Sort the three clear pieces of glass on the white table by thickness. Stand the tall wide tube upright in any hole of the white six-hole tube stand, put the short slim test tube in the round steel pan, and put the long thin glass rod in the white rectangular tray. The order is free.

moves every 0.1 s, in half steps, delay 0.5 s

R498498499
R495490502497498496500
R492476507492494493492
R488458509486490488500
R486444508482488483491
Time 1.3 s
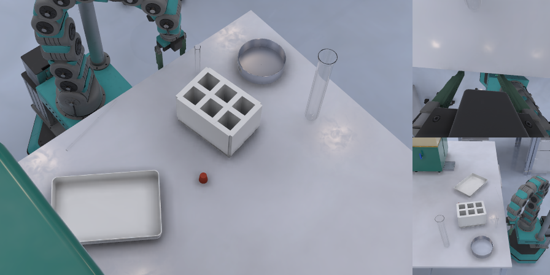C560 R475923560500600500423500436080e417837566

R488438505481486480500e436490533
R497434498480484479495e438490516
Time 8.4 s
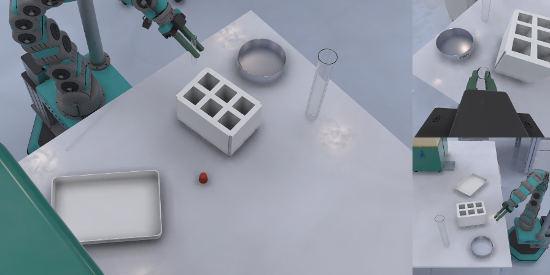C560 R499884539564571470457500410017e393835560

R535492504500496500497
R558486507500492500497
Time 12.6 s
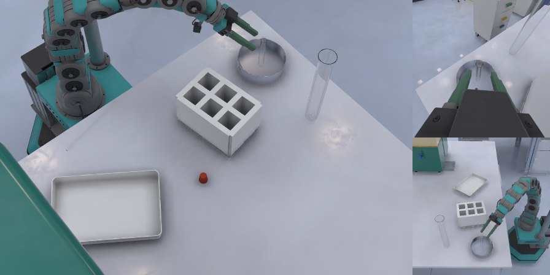C560 R540877546577562488485500401051e426837551

R554472416491510474505
R552474419493510475500
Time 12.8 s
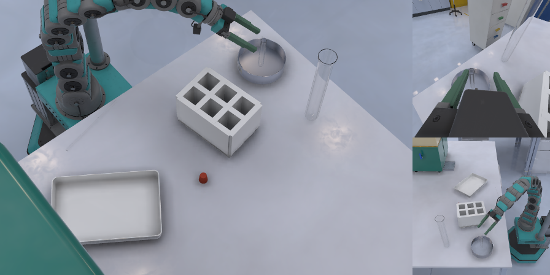C560 R542870539583553484481500402063e422837551

R547474425493510475503
R538480441495508481500
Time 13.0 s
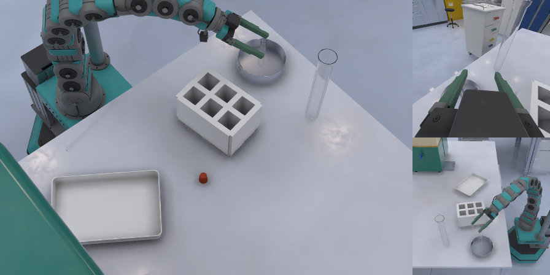C560 R548866530588543479477501403070e424838549

R527486460496504486500
R512488479496502491500
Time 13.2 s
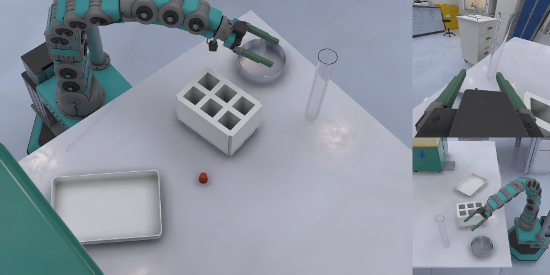C560 R554862521591534475473500404076e428839547

R499494493497502496500
hold
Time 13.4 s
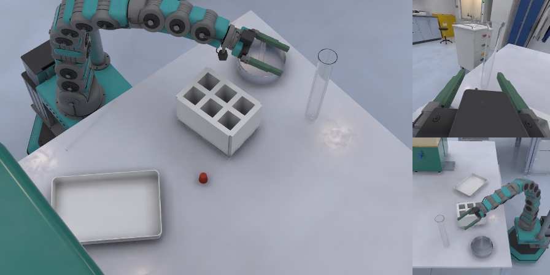C560 R560859512592526471470501405080e434841545

hold
R521502491
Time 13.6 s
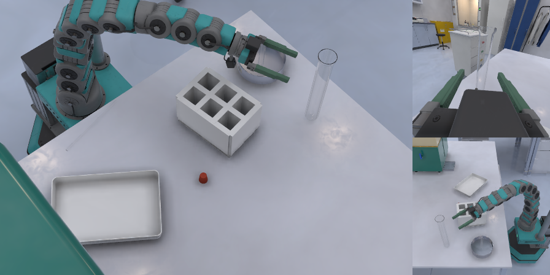C560 R564858506593520469468501405080e438843543

R546504484500500500494
R567510478
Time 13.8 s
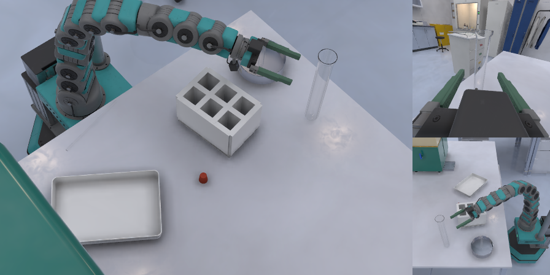C560 R565857505593518468467500406080e440844543

R576510476499500497492
R568512477499500497496
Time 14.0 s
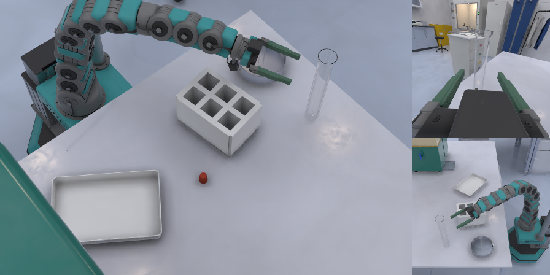C560 R565857505593518467467500406080e440844543

R555506480499502497492
R543504485
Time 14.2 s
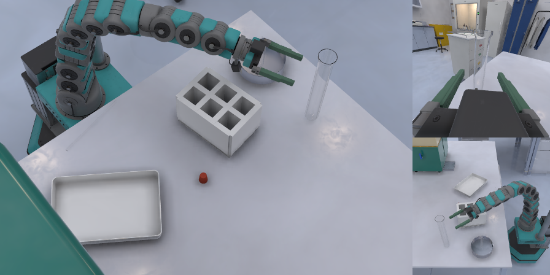C560 R568858503593518467467500406080e442844542

R529504489499502497494
R515500494
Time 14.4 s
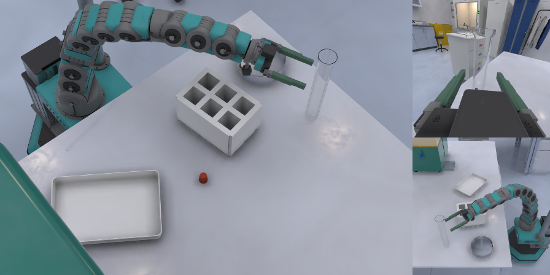C560 R576859500593518468467500406072e449848539

hold
hold
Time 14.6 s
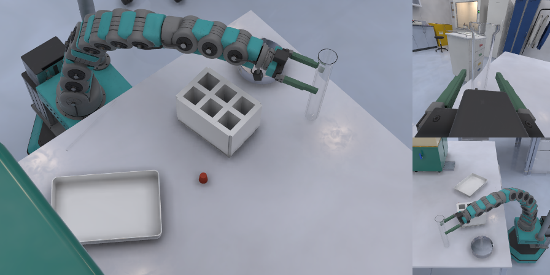C560 R584861498593518468467500405067e458852537

R498498499500500500492
hold
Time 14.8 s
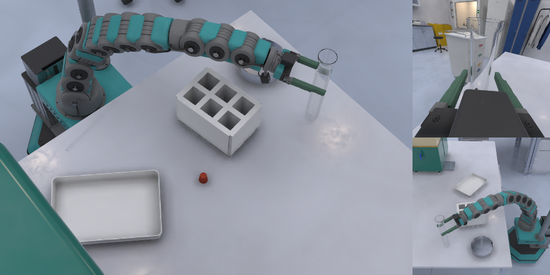C560 R588861497593518468467501406060e463856536

R497498501500500500492
hold
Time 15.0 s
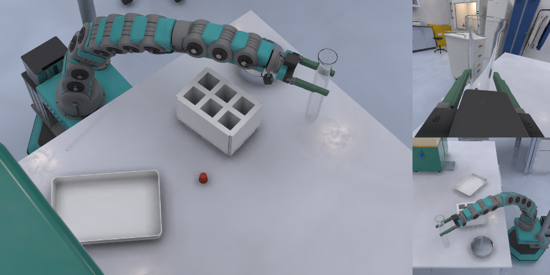C560 R590862496593517467467500406058e466857536

R497498501500500500492
R497498501
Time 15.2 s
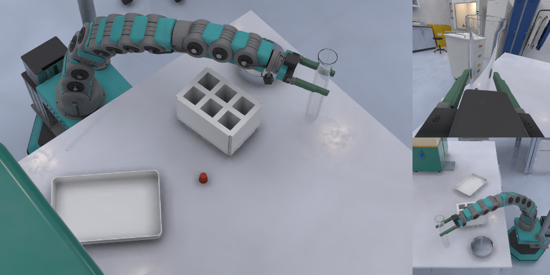C560 R590862496593517467466500406054e466857537

R497496501500500500492
R497482501
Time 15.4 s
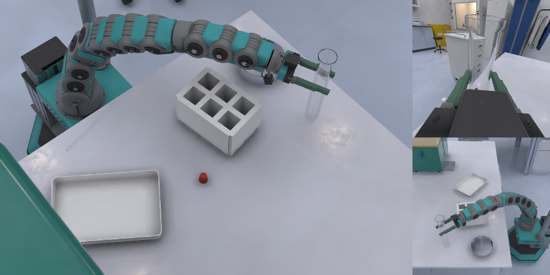C560 R590862496593517467466500406046e466857536

R497464501
R496448500e517508514
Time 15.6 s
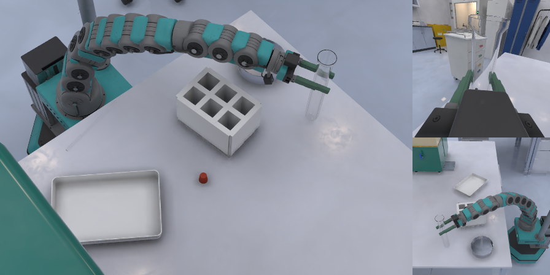C560 R590862496593517467466500406042e466857537

R495440497e525508516
R498448499e525504516
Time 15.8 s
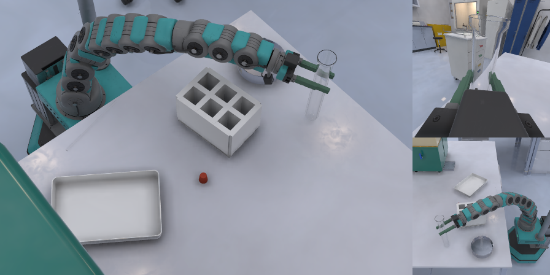C560 R590862496593517467466500406041e466857537

R499464497
R500480500
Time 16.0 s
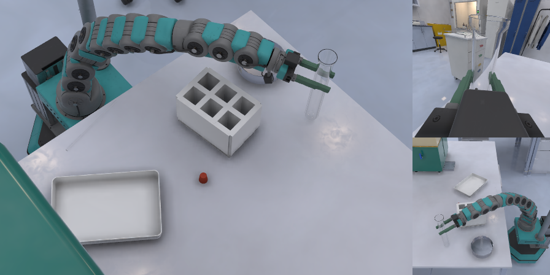C560 R590860496593518467467500406041e466857537

hold
hold
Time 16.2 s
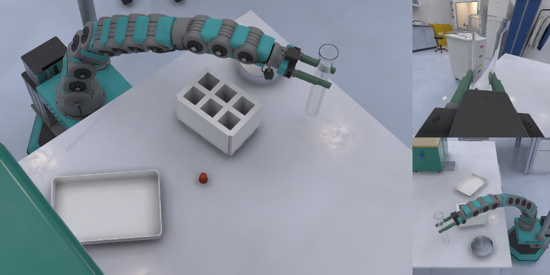C560 R590854496593518468467500405041e468858538

hold
R496496500
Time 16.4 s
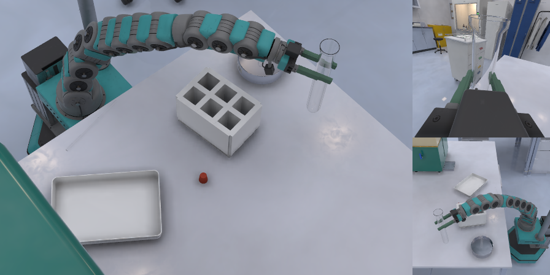C560 R589849496593518467467500406041e470858539

hold
R487490499500502500500
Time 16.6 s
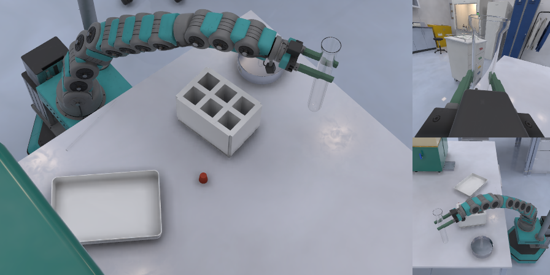C560 R590848496593518467467500406041e472858540

R470478499500506500500
R449466501500510500500
R431458500500516500500
